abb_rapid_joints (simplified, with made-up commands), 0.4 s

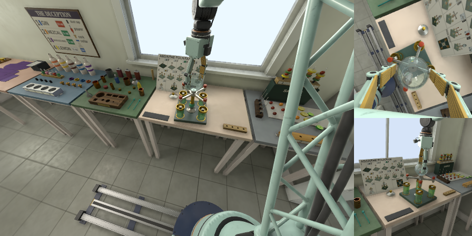R joints -23 25 99 0 56 -39, 708 283 263, 0 0 -100, 88 -48 0, 122. Torso joints 32. Base. Camera 56 229 660, 64 16 -75, 25 -97 0
MoveAbsJ [-22.7,25.4,98.6,0.0,55.9,-38.5], v10, fine, tool0;
g_MoveTo 121.5;
Set_torso [32.4];
Set_base [0.0,0.0,0.0];

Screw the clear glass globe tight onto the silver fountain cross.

MoveAbsJ [-22.7,25.5,98.6,0.0,56.0,-77.8], v10, fine, tool0;
Set_base [0.1,-0.1,0.0];
